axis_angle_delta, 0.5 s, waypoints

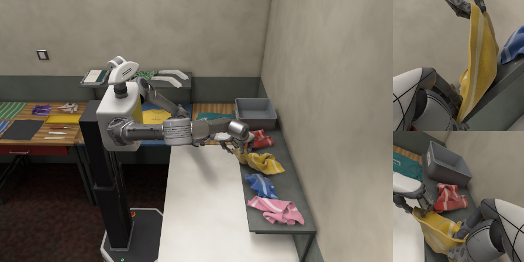R 680 -156 472, 0 0 -100, 60 80 0, 0, tips 17 42 135, 24 55 136, 2 52 136, -12 50 131. L 661 4 327, 57 -15 -81, -78 21 -59, 18, tips 15 -32 134, 25 -65 136, 7 -67 136, -11 -64 132. Base. Camera 450 -1328 1485, -1 80 -61, 100 1 0

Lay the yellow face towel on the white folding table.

right position: 0.0 0.0 0.0; thumb: 0.4 3.3 -1.6; index: -0.4 -2.0 -1.0; middle: 0.3 -1.0 -0.6; ring: 0.0 0.2 0.1
left position: 0.5 -0.2 0.4; rotation: 0.50 0.85 -0.14 0.1; gripper: 0.0; thumb: 0.2 -0.8 0.0; index: 0.0 1.2 -0.1; middle: 0.0 1.0 0.0; ring: 0.0 1.2 0.0
base: 0.0 0.0 0.0
